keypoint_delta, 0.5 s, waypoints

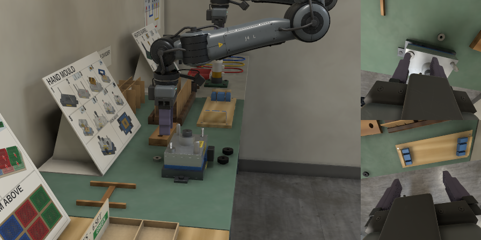R 139 253 1670, 0 100 0, 14 0 99, 94. L -36 410 1190, -1 100 0, 10 0 100, 47. Base. Camera 536, 0 31 95, 100 -1 0

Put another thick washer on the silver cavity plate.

R500499500 L472571563494501495508501503 B499501500
